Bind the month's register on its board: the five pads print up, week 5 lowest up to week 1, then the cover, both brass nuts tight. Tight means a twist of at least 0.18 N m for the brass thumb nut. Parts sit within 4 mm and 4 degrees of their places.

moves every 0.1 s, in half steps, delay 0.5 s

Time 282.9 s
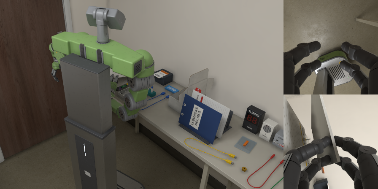C534 R459775725513480597511403479000t518494645i518509646m482509646r482494645e488763600 L357774717500600500587500550033t518525647i518475647m482475647r482525647e402728656

R499498498
hold
R499500498
R499500498
hold
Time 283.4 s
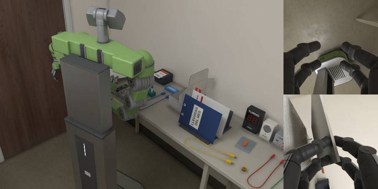C534 R459776725512480597511403479000t518494645i518509646m482509646r482494645e488763600 L357774717500600500587500550033t518525647i518475647m482475647r482525647e402728656

Rt500518492i500460467r500531482
hold
hold
hold
R501498497t500518491m500460467
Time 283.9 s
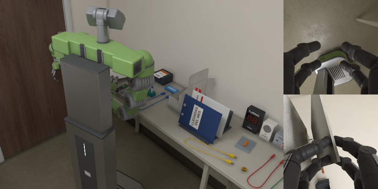C534 R458777725512480597511403479000t518494645i518509646m482509646r482494645e487763601 L357774717500600500587500550033t518525647i518475647m482475647r482525647e402728656

R501500497
R501502497
R501506497
R501508497
R500512496
R500512496502500499500
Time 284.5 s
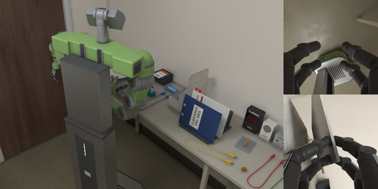C534 R458777725512480597511403479000t518494646i518509646m482509646r482493645e487763601 L357774717500600500587500550033t518525647i518475647m482475647r482525647e402728656

R501510497494498501500
R501508497487498500500
R503506496480498500500
R501504497478498501500
R501502497477496502500
